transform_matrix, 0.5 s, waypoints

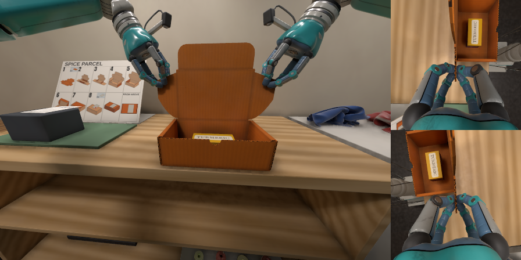R 529 -143 164, 5 50 -87, 61 -70 -37, 3, tips 0 -8 123, 8 0 122, 0 9 122, -8 0 121. L 531 127 165, 1 -50 -86, -69 -63 36, 4, tips 0 8 122, 9 0 122, 0 -9 121, -8 0 122. Base. Camera 171 8 161, 94 8 -33, 9 -100 0
right matrix: 0.792 0.609 0.053 0.529 0.508 -0.704 0.496 -0.143 0.339 -0.365 -0.867 0.164; gripper: 0.003; thumb: 0.000 -0.008 0.123; index: 0.008 0.000 0.122; middle: 0.000 0.009 0.122; ring: -0.008 0.000 0.121
left matrix: 0.720 -0.694 0.008 0.531 -0.597 -0.625 -0.503 0.127 0.354 0.357 -0.865 0.165; gripper: 0.004; thumb: 0.000 0.008 0.122; index: 0.009 0.000 0.122; middle: 0.000 -0.009 0.121; ring: -0.008 0.000 0.122
base: 0.000 0.000 0.000

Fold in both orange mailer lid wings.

right matrix: 0.894 0.410 0.180 0.519 0.292 -0.839 0.459 -0.141 0.339 -0.358 -0.870 0.164; gripper: 0.000; thumb: 0.000 0.003 0.116; index: -0.006 -0.001 0.114; middle: 0.000 -0.005 0.114; ring: 0.003 0.000 0.114
left matrix: 0.859 -0.489 0.152 0.521 -0.369 -0.797 -0.478 0.126 0.355 0.355 -0.865 0.165; gripper: 0.000; thumb: 0.000 0.004 0.119; index: 0.002 0.000 0.117; middle: 0.000 -0.002 0.117; ring: 0.000 0.000 0.118
base: 0.000 0.000 0.001
